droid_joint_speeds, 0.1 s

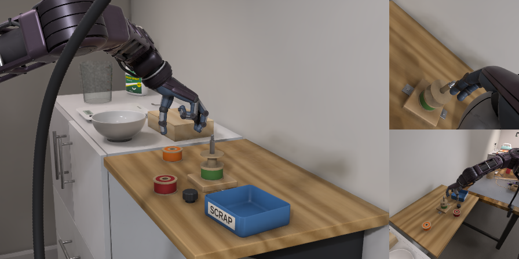R joints 120 40 -119 113 -110 61 -102, 528 -110 137, 0 -1 -100, 100 3 0, 61, tips 12 2 105, 20 76 105, 5 76 105, -9 34 55, -19 34 49. Torso joints 594. Base. Camera 227 -1186 439, 28 92 -26, 96 -29 0

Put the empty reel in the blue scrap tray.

[-0.26, -0.33, 0.09, -0.88, 0.25, -0.19, -0.54, 0.24, 0.000, 0.000, 0.000, 0.000, 0.000, 0.000, 0.000, 0.000, 0.000, 0.000, 0.000, 0.000, 0.000, 0.000, 0.000, 0.000, 0.000, 0.000, 0.00]
